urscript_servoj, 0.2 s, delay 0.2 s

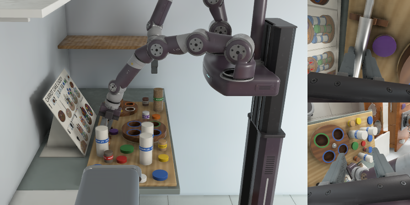R joints 8 16 27 114 64 51 -62, 376 -76 317, 1 71 -71, 0 71 71, 56. L joints -20 85 5 52 -15 23 123, 608 10 42, 29 0 -96, -96 1 -29, 21. Torso joints 881. Base. Camera 436 1548 798, -3 -93 -37, -100 3 1
servoj([0.1388, 0.2832, 0.4741, 1.9942, 1.1094, 0.8985, -1.0822]) # right
rq_move(103) # right
servoj([-0.3543, 1.4801, 0.0940, 0.8999, -0.2641, 0.3963, 2.1405]) # left
rq_move(197) # left
set_torso([0.881])
set_base([0.000, 0.000, 0.0000])

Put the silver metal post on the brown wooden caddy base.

servoj([0.1385, 0.2818, 0.4745, 1.9955, 1.1101, 0.8979, -1.0830]) # right
servoj([-0.3188, 1.1904, 0.1806, 1.2027, 0.0547, 0.2887, 1.8283]) # left
rq_move(254) # left
set_base([0.000, 0.000, -0.0001])
